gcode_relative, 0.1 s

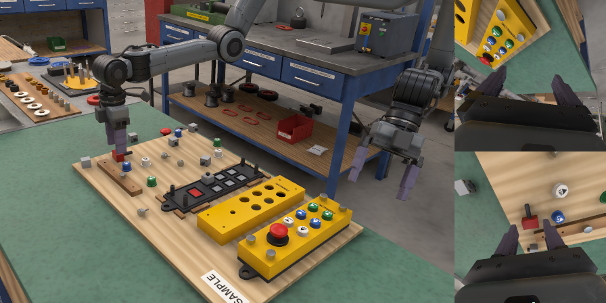R 552 -415 62, 0 0 -100, 32 95 0, 52. L 430 250 147, 53 0 -85, -39 89 -24, 94. Base. Camera 1164 383 565, -73 -50 -47, -59 81 5

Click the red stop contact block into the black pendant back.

T1 G91 G1 X-0.2 Y0.5 Z-4.5
